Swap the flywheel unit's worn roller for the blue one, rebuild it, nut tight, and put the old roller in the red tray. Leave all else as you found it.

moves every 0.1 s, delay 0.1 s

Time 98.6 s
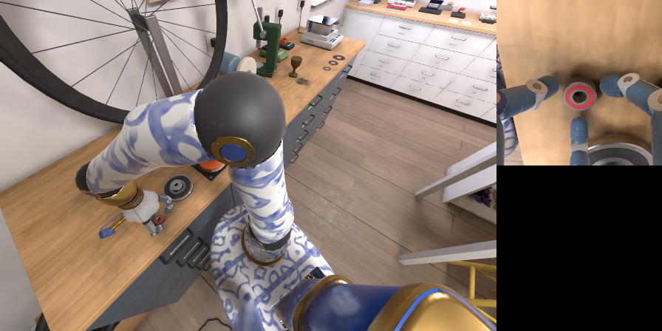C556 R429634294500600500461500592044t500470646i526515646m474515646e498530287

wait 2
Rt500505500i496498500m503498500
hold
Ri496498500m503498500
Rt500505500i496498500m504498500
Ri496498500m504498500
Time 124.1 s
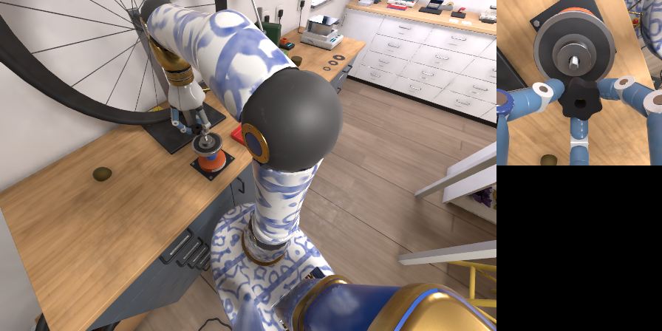C556 R465590352500600500493500400032t500476646i522514646m480511646e511529285

R502509501501491500500
Rt500516493i480487490m520490490
Rt500513495i484489493m516492493
hold
Ri483489492
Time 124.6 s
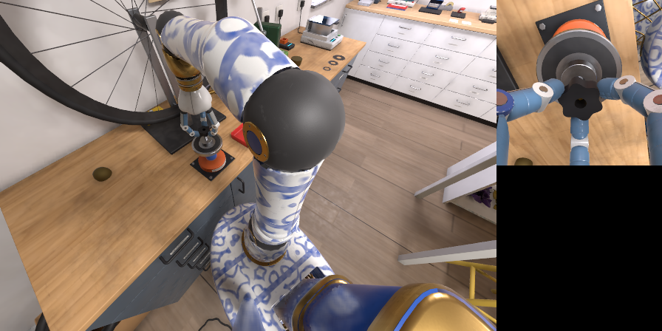C556 R466594352499600500505500400033t500476646i523513646m481512646e511529284

R498501500i482489492
R497502500
R498504500
R500505500
R500505500
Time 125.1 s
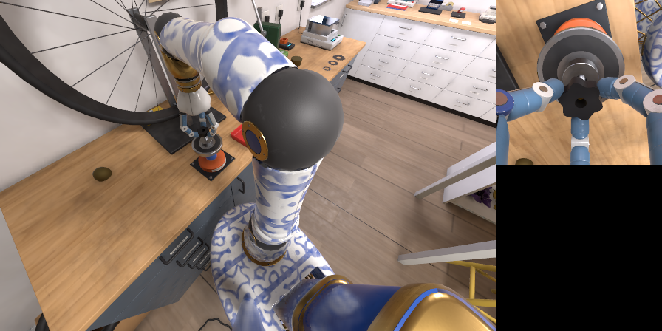C556 R465595352500600500505500400033t500476646i523513646m480512646e511529285

R500504500
R500504500
R500505500
R500505500
R500505500
